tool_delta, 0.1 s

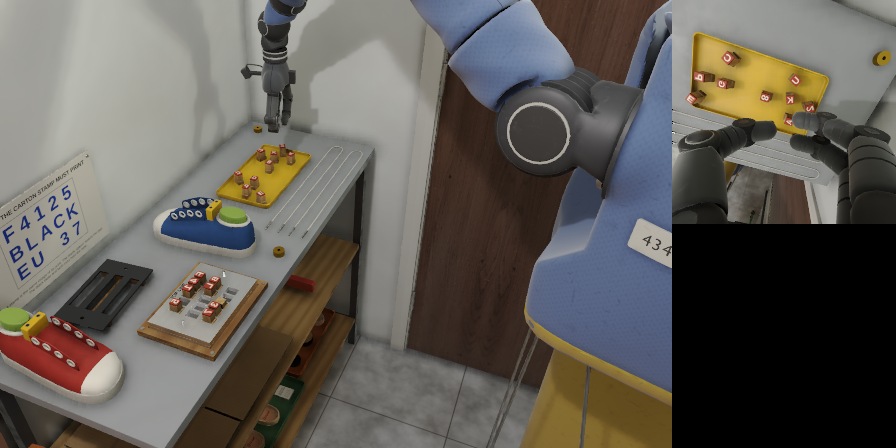R -137 729 1382, -1 100 -1, 13 1 99, 16, tips 0 -20 159, 15 19 160, -15 18 160. Base. Camera 1670, 1 60 80, 100 -2 0

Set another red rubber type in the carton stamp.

R496536524499499485501t500500500i500500500m500501499 B500500500
